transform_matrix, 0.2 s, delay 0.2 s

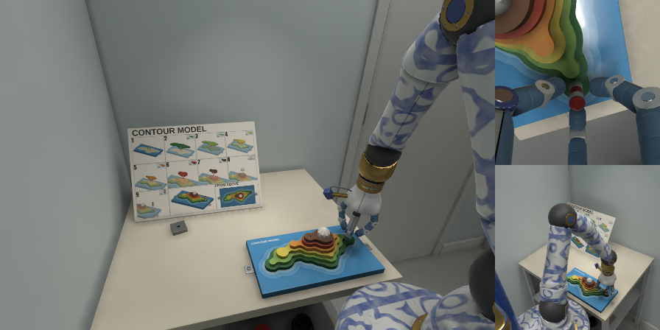R 394 -25 54, 7 6 -100, 66 -75 0, 27, tips 0 -22 146, 19 11 146, -19 11 146. Base. Camera -49 376 529, 86 -21 -46, -23 -97 1
matrix: 0.749 0.659 0.066 0.394 0.657 -0.752 0.058 -0.025 0.088 0.000 -0.996 0.054; gripper: 0.027; thumb: 0.000 -0.022 0.146; index: 0.019 0.011 0.146; middle: -0.019 0.011 0.146
base: 0.000 0.000 0.000

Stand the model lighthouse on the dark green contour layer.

matrix: 0.749 0.659 0.067 0.395 0.657 -0.752 0.058 -0.025 0.089 0.000 -0.996 0.074; gripper: 0.033; thumb: 0.000 -0.025 0.147; index: 0.022 0.013 0.147; middle: -0.023 0.012 0.147
